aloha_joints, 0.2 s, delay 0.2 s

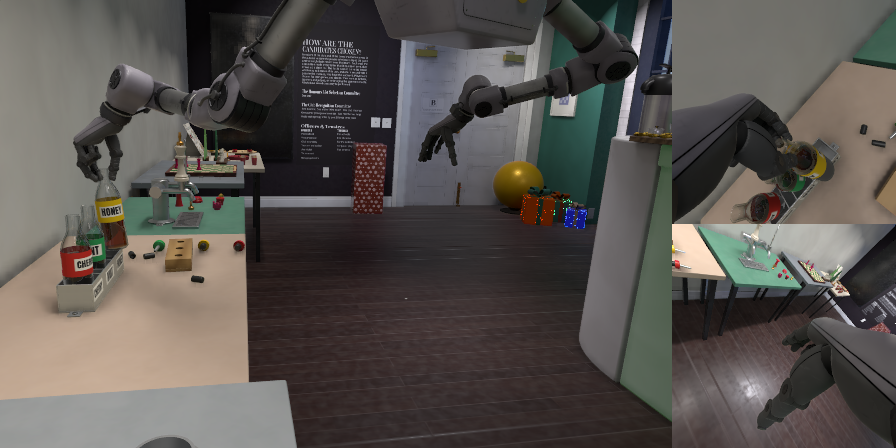R joints -44 62 132 11 -46 54, 336 -388 1040, 0 0 -100, 100 0 0, 96, tips 15 -12 123, 26 105 124, 5 106 125, -16 106 122, -40 102 103. L joints 31 16 65 -6 -71 40, 612 466 1012, -4 -7 -100, -71 -69 8, 18, tips 16 -29 124, 22 -62 125, 5 -63 125, -12 -43 56, -28 -40 51. Torso joints 631. Base. Camera -593 760 1188, 75 -62 -24, -63 -78 3
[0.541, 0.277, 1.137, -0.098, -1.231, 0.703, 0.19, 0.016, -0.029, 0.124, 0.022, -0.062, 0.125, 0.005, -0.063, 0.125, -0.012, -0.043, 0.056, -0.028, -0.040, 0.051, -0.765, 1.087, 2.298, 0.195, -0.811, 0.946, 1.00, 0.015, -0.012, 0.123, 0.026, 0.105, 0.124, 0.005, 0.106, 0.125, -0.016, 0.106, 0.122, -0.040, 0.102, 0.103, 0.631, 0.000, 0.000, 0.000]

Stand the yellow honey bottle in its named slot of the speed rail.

[0.607, 0.251, 0.994, -0.181, -1.089, 0.679, 0.04, 0.022, -0.071, 0.102, 0.020, -0.039, 0.115, 0.005, -0.041, 0.114, -0.012, -0.042, 0.056, -0.028, -0.040, 0.051, -0.758, 1.079, 2.298, 0.203, -0.817, 0.933, 1.00, 0.015, -0.012, 0.123, 0.026, 0.105, 0.124, 0.005, 0.106, 0.125, -0.016, 0.106, 0.122, -0.040, 0.102, 0.103, 0.631, 0.000, 0.000, 0.000]
